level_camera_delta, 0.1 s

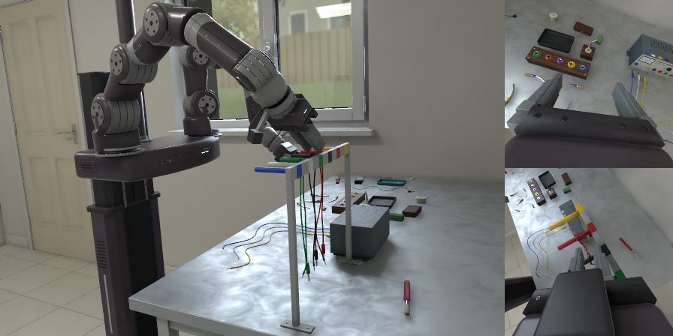R 126 122 929, 53 71 45, 65 0 -76, 22. L 179 283 1513, 72 61 -32, -38 -3 -92, 94. Base. Camera 1243, -1 18 98, 100 6 0

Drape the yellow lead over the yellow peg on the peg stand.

R500492500 L500500500 B500500500
